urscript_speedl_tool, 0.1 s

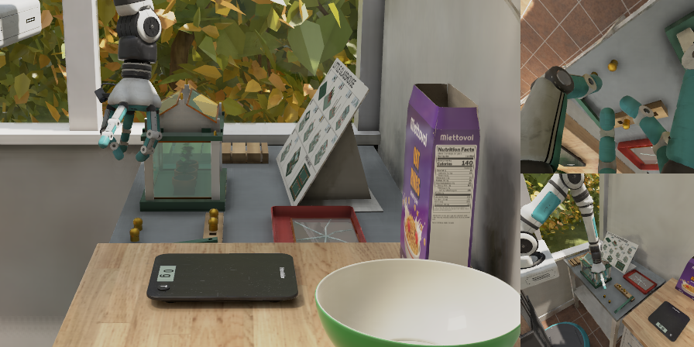R -254 449 1670, -5 96 -29, 100 5 -2, 30, tips 0 -23 146, 112 -36 130, 13 18 146, -14 19 147, -113 -37 129. Base. Camera 594, 0 28 96, 100 -1 0

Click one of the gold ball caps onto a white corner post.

speedl(in_tool([0.005, 0.031, 0.169, -0.09, -0.10, -0.71]), a=5)
rq_move(207)
set_thumb([0.000, 0.000, 0.000])
set_index([0.000, 0.000, 0.000])
set_middle([0.000, 0.000, 0.000])
set_ring([0.000, 0.000, 0.000])
set_little([0.000, 0.000, 0.000])
set_base([0.000, 0.000, 0.00])
